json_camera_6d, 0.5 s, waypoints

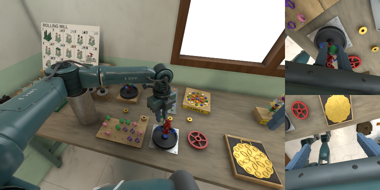R 382 84 299, 0 75 66, 96 18 -21, 110. L 82 99 549, 7 82 57, 86 -34 39, 22. Base. Head 16 41. Camera 546, 0 -75 -66
{"right": {"position": [0.382, 0.084, 0.299], "rotation": [0.274, -0.636, 0.722, 0.962, 0.181, -0.206], "gripper": 0.110}, "left": {"position": [0.082, 0.099, 0.549], "rotation": [-0.514, -0.460, 0.724, 0.855, -0.344, 0.388], "gripper": 0.022}, "base": [0.000, 0.000, 0.000], "head": [0.276, 0.721]}

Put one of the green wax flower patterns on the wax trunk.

{"right": {"position": [0.382, 0.084, 0.299], "rotation": [0.274, -0.636, 0.722, 0.962, 0.181, -0.206], "gripper": 0.110}, "left": {"position": [0.085, 0.108, 0.550], "rotation": [-0.522, -0.448, 0.725, 0.848, -0.358, 0.390], "gripper": 0.021}, "base": [0.000, 0.000, 0.000], "head": [0.275, 0.721]}
